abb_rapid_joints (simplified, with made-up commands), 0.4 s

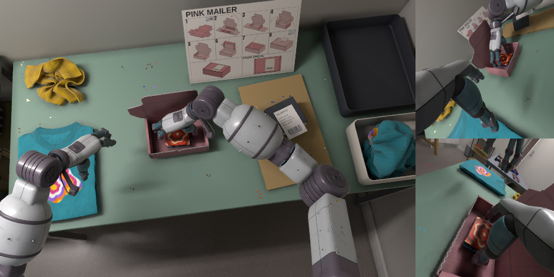R joints 76 19 -58 83 75 -70 -40, 728 96 823, 0 1 -100, 4 100 1, 106, tips 21 -5 153, 30 121 155, 6 122 154. L joints 42 59 -9 116 73 -75 -10, 632 358 954, -1 0 -100, -78 63 1, 119, tips 22 14 152, 30 -130 154, 5 -130 155. Torso joints 462. Base. Camera 297 35 2106, 30 -4 -95, -12 -99 0
T_ROB_R: MoveAbsJ [76.5,19.1,-58.0,82.8,74.8,-69.9,-40.2], v10, fine, tool0;
T_ROB_R: g_MoveTo 105.9;
T_ROB_R: Set_thumb [21.2,-5.1,152.9];
T_ROB_R: Set_index [29.6,120.7,154.6];
T_ROB_R: Set_middle [6.1,121.8,154.2];
T_ROB_L: MoveAbsJ [41.9,58.6,-9.2,115.6,72.7,-74.9,-10.3], v10, fine, tool0;
T_ROB_L: g_MoveTo 119.0;
T_ROB_L: Set_thumb [21.8,13.6,151.9];
T_ROB_L: Set_index [29.9,-129.8,153.5];
T_ROB_L: Set_middle [5.5,-129.8,154.6];
Set_torso [462.1];
Set_base [0.0,0.0,0.0];

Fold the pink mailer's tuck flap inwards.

T_ROB_R: MoveAbsJ [77.9,22.8,-55.0,91.4,76.0,-72.7,-36.2], v200, fine, tool0;
T_ROB_R: g_MoveTo 75.6;
T_ROB_R: Set_thumb [21.4,11.6,153.0];
T_ROB_R: Set_index [29.5,105.1,154.6];
T_ROB_R: Set_middle [6.2,106.0,154.2];
T_ROB_L: MoveAbsJ [52.3,55.5,-14.6,116.6,66.6,-82.0,2.0], v150, fine, tool0;
T_ROB_L: g_MoveTo 94.9;
T_ROB_L: Set_thumb [21.0,-1.2,153.1];
T_ROB_L: Set_index [29.8,-114.2,154.8];
T_ROB_L: Set_middle [5.5,-114.8,154.6];
Set_base [-0.1,0.0,0.0];
